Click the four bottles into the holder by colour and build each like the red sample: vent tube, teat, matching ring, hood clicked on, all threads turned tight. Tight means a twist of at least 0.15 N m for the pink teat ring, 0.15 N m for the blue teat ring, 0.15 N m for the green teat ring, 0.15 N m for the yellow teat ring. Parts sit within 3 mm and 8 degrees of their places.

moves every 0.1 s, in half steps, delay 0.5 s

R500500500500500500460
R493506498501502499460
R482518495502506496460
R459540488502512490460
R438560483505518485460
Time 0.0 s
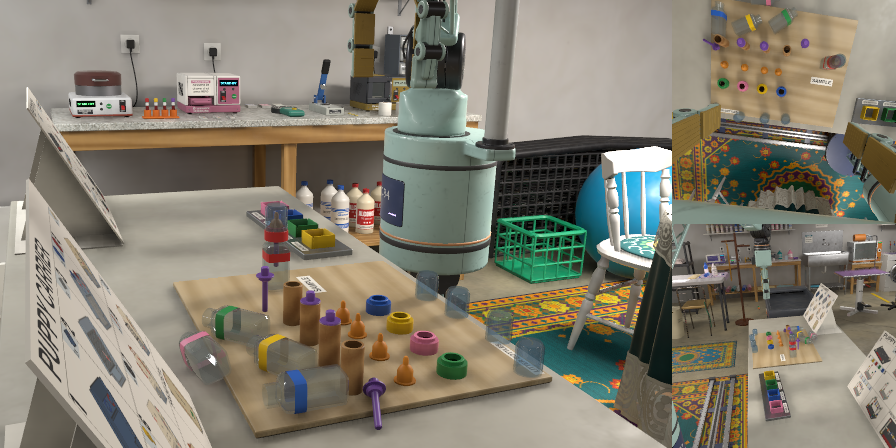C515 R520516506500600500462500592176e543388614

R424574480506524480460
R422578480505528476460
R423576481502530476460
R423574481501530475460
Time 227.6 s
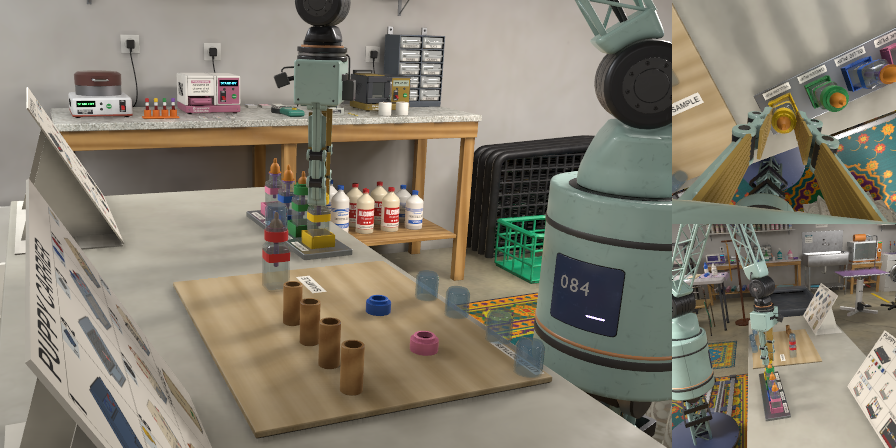C515 R495572584500600500514500599036e542379574

R500500500500574500500
R500502500500574500500
R500502500500570500500
R500502500500560500500
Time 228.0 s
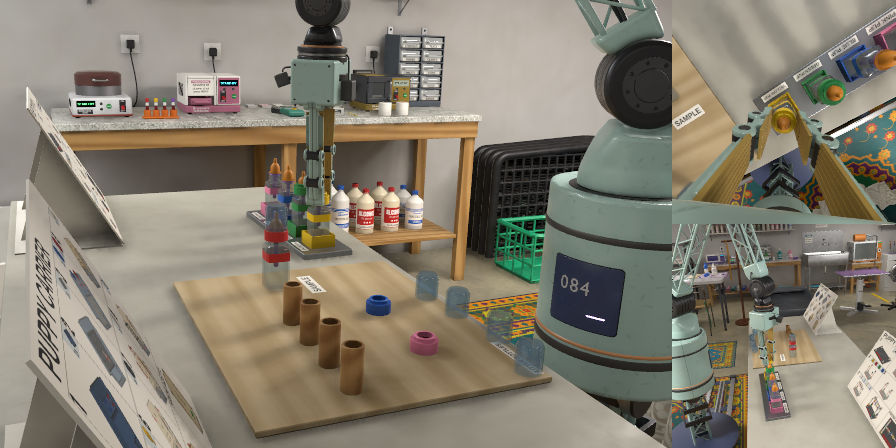C515 R495572584500600500540500592036e542379574

R500502500500552500500
R500502500500550500500
R500502500500550500500
R500502500500550500500
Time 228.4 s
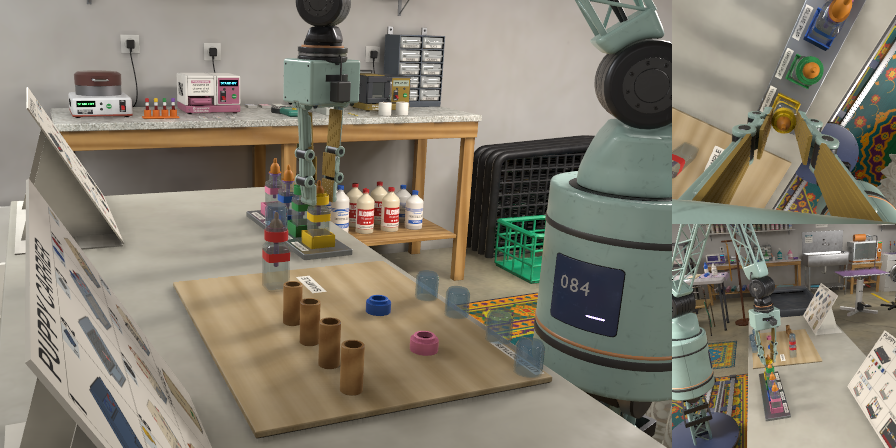C515 R495572584500600500582500557036e542379574

R500502500500550500500
R500500500498550500500
R500500500498544500500
R500500500500526500500
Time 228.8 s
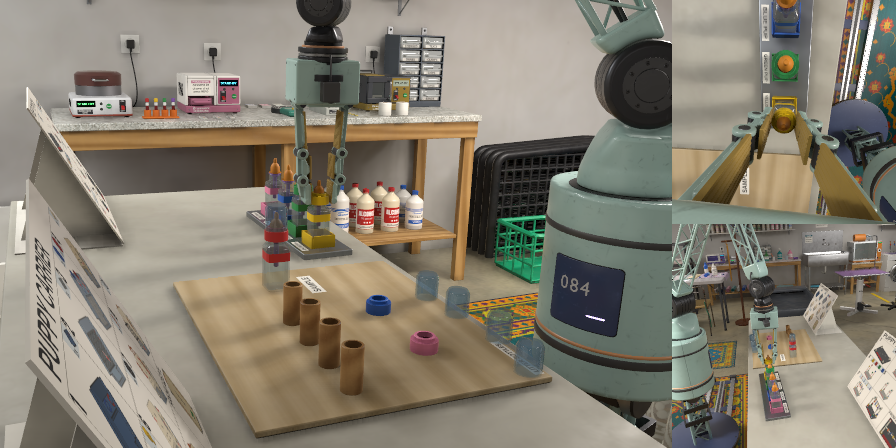C515 R495572584500600500598500522036e542379574

hold
hold
R500500500500512502500
R500500500500522502500
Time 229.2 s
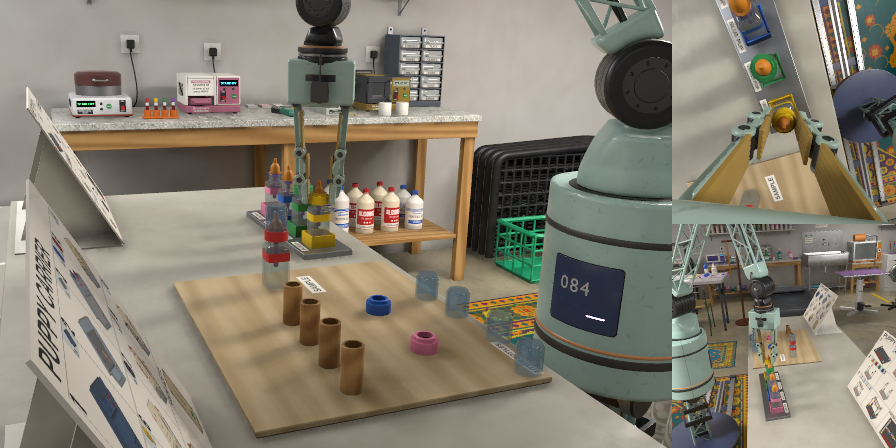C515 R495572584500600500599500487036e542379574

R500500500500528500500
R498500500500528500500
R498500500500518500500
R500500500500508500500
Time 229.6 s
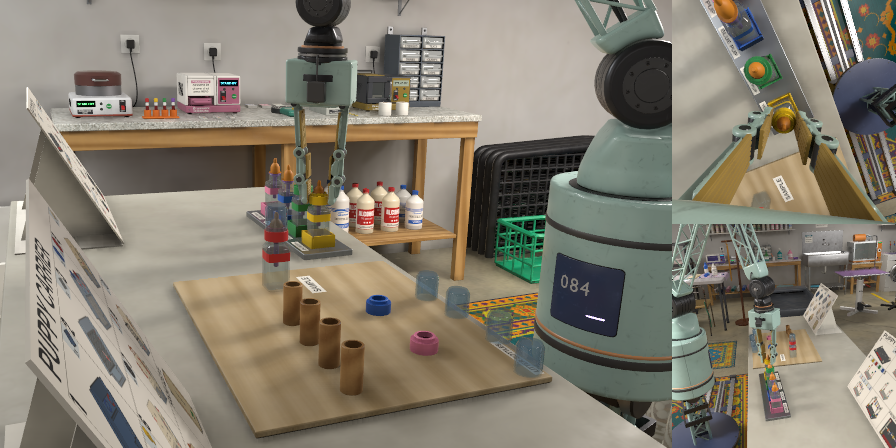C515 R495572584499600500598501479036e542379574

hold
hold
R500500500500496500500
R500500500500490500514
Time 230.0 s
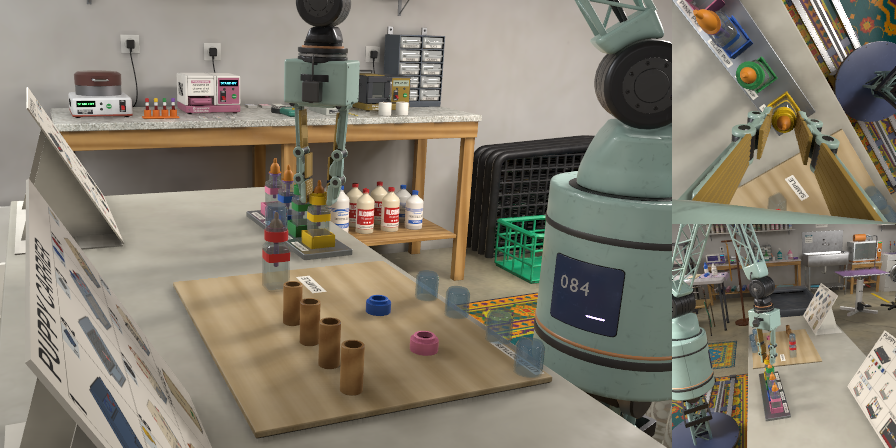C515 R495572584500600500594500466037e542379574

hold
hold
hold
hold
hold
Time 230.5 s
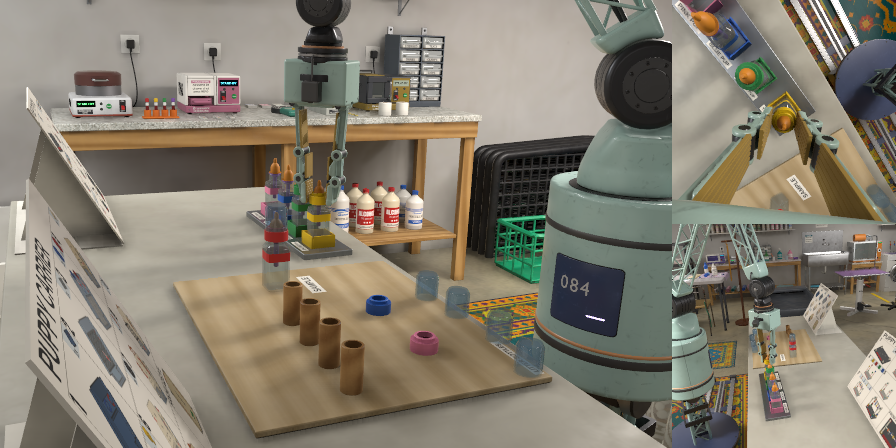C515 R495572584500600500595500469036e542379574

R500498500
R500484500
R500464500
R500436500
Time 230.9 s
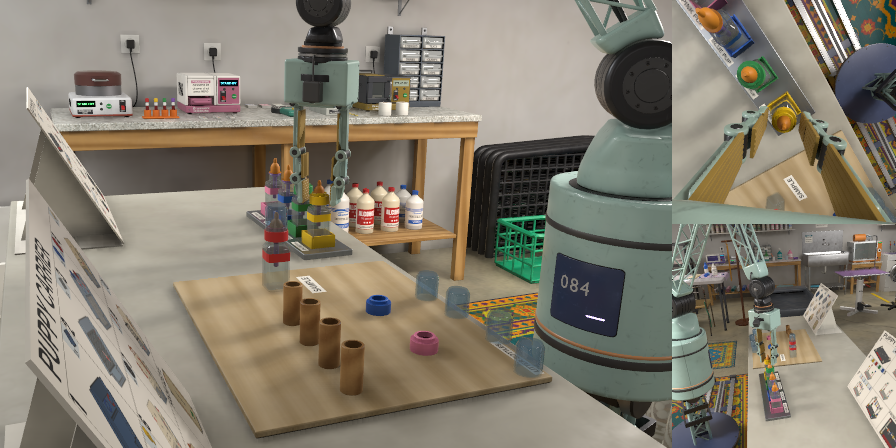C515 R495572584500600500595500470051e542379574

R500420500
R502430500
R500452500
R498476500
R500488500
